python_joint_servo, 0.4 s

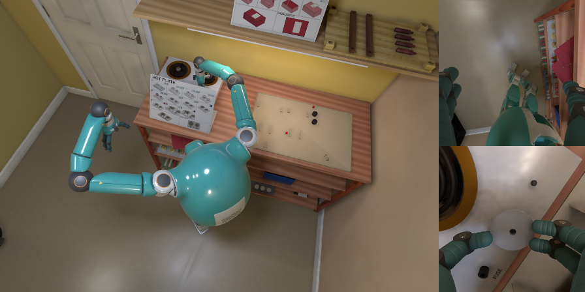R joints 103 48 -108 52 -60 76 37, 607 -282 957, -2 0 -100, -95 32 2, 42, tips 0 -30 130, 12 30 132, -12 27 131. L joints 111 91 -70 109 -61 108 -14, 360 319 1192, 0 0 -100, 47 -88 0, 126, tips 0 75 145, 12 -74 147, -12 -74 147. Torso joints 482. Base. Camera -417 240 2313, 38 -26 -89, -51 -86 3
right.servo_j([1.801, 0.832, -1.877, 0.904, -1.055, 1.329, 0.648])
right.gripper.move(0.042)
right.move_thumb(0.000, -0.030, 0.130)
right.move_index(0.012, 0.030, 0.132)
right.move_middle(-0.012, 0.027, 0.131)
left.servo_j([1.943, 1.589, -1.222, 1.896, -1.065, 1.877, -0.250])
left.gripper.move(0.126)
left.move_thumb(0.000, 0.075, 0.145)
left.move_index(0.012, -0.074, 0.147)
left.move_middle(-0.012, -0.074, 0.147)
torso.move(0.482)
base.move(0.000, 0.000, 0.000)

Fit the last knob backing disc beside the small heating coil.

right.servo_j([1.788, 0.826, -1.877, 0.900, -1.059, 1.315, 0.647])
right.gripper.move(0.027)
right.move_thumb(0.000, -0.023, 0.127)
right.move_index(0.012, 0.023, 0.130)
right.move_middle(-0.012, 0.022, 0.128)
